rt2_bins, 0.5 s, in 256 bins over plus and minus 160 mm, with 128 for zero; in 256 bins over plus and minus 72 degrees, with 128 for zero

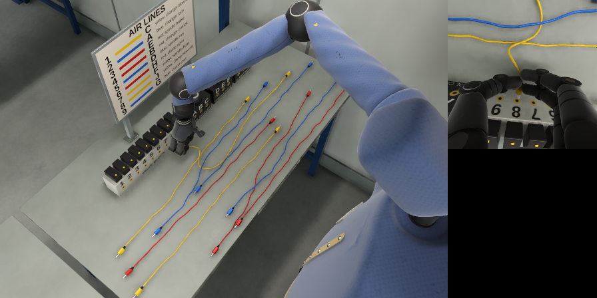R 830 -180 897, 8 2 -100, -16 99 0, 0, tips 0 -12 158, 15 5 159, -15 10 161. Base. Camera 125 410 2230, 36 -42 -83, -76 -65 0

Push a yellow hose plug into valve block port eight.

0 140 130 122 129 126 124 255 128 128 128 128 128 128 128 128 128 128 128 128
